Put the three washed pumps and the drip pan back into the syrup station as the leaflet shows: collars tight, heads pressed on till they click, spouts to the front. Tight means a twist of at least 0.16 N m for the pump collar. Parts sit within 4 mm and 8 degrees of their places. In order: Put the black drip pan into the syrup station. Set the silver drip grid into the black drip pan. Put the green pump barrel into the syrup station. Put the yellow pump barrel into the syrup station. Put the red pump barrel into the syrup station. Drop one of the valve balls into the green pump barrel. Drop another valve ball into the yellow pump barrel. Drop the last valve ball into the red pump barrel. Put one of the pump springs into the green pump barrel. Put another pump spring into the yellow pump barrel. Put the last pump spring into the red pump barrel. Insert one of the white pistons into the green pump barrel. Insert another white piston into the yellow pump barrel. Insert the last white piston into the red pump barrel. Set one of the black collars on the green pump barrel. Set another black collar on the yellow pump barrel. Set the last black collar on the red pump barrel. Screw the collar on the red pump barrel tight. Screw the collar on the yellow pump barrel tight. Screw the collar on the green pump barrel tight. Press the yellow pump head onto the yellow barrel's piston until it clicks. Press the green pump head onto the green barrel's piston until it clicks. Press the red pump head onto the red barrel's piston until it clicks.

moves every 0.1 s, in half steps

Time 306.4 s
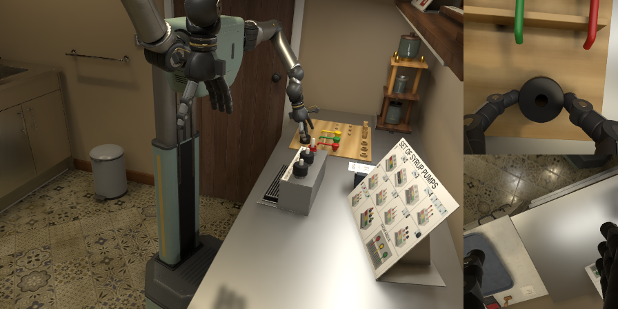C526 R484579455500600501558500581126t500425645i523574647m500574647r477574647e429501507 L595683671532594489469500405046t500533645i523406636m500470646r477405635e552569737

Li500507504m500520495r500507505
Li500507504r500507504
Li500507504r500506504
Li500507504r500507504
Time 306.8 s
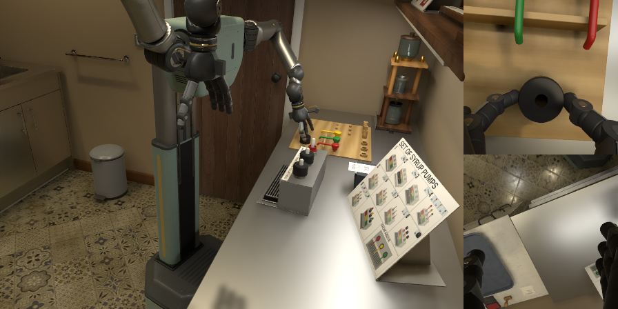C526 R484579455500600501558500581126t500425645i523574647m500574647r477574647e429501507 L595683671532594489469500405046t500533645i523413641m500470646r477412640e552569737

L498500500i500507504r500507504
L498500498i500507504r500504502
Li500505502r500503502
Lr500503501
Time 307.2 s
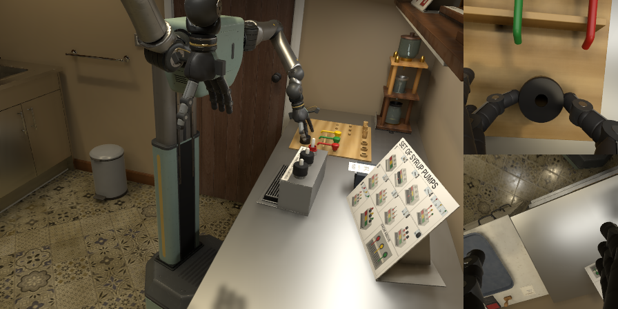C526 R484579455500600501558500581126t500425645i523574647m500574647r477574647e429501507 L595683671532594489469500405046t500533645i523421645m500470646r477418644e552569737

L498500500
hold
L498496500r500502501
L498480500e496492501
L498460498e491482507
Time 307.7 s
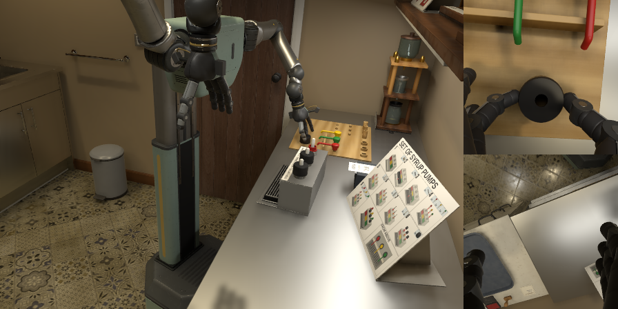C526 R484579455500600501558500581126t500425645i523574647m500574647r477574647e429501507 L595681671532594489469500405046t500533645i523422645m500470646r477421645e551568738

L499442490500502500500e487486508
L501432476500504500500e494494503
L503432451502504500500e530504486
L508436428502504500500e566508467
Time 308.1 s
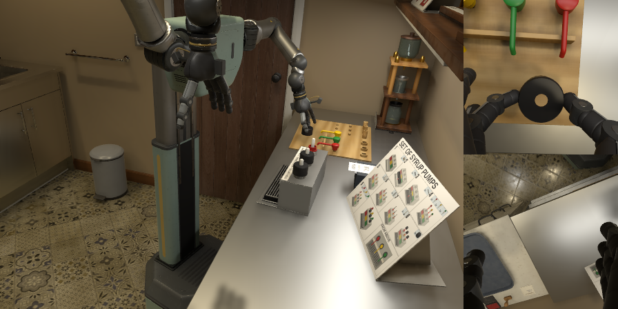C526 R483579455500600501558500581126t500425645i523574647m500574647r477574647e429501507 L596668665532594488467500406046t500533645i523422645m500470646r477422645e552566738

L511448414500504500500
L512454408500504500500
L508458406500506502500
L507458404500506500500
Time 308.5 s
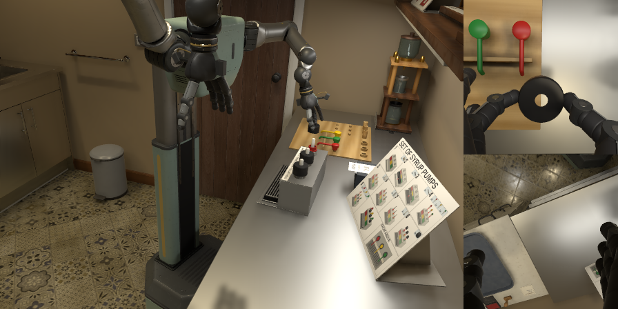C526 R484580455499600501558500581126t500425645i523574647m500574647r477574647e429501507 L598657645531594487463500407046t500533645i523422645m500470646r477422645e571568725

L503460405500504500500e590490403
L501460403500504500500e583480396
L495460406500504500500e570472394
L487460405500506500500e561456385
